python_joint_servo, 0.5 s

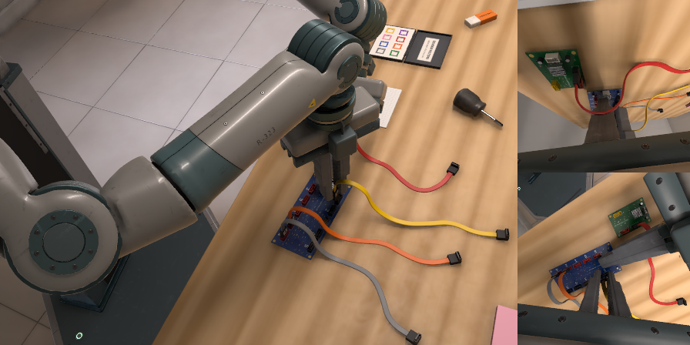R joints 45 10 -63 81 43 -96 105, 585 -12 42, 1 0 -100, 74 67 0, 14. L joints 33 24 -51 77 86 -63 -73, 564 14 27, -8 -75 -66, 99 -11 1, 0. Torso joints 887. Camera 694 -451 683, -29 55 -79, 95 28 -15
right.servo_j([0.782, 0.173, -1.093, 1.413, 0.750, -1.672, 1.837])
right.gripper.move(0.014)
left.servo_j([0.579, 0.418, -0.896, 1.341, 1.502, -1.102, -1.278])
left.gripper.move(0.000)
torso.move(0.887)

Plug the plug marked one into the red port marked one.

right.servo_j([0.716, 0.270, -1.110, 1.613, 0.751, -1.718, 1.920])
right.gripper.move(0.000)
left.servo_j([0.578, 0.410, -0.910, 1.319, 1.475, -1.094, -1.272])
torso.move(0.884)
